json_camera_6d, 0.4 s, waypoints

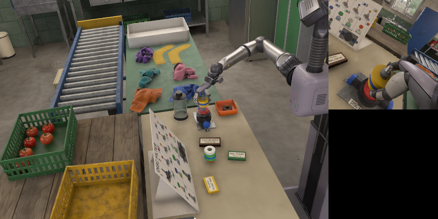R 215 -34 1750, 13 97 21, -99 14 -2, 48, tips 14 8 105, 20 69 105, 6 69 105, -8 36 47. Base. Camera 1093, -10 -82 -56
{"arm": {"position": [0.215, -0.034, 1.750], "rotation": [0.051, 0.206, -0.977, -0.990, 0.140, -0.022], "gripper": 0.048, "thumb": [0.014, 0.008, 0.105], "index": [0.020, 0.069, 0.105], "middle": [0.006, 0.069, 0.105], "ring": [-0.008, 0.036, 0.047]}, "base": [0.000, 0.000, 0.000]}

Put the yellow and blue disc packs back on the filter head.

{"arm": {"position": [0.219, -0.007, 1.769], "rotation": [0.051, 0.207, -0.977, -0.990, 0.139, -0.023], "gripper": 0.033, "thumb": [0.014, 0.020, 0.104], "index": [0.020, 0.063, 0.105], "middle": [0.006, 0.063, 0.104], "ring": [-0.008, 0.036, 0.047]}, "base": [0.000, 0.000, 0.000]}
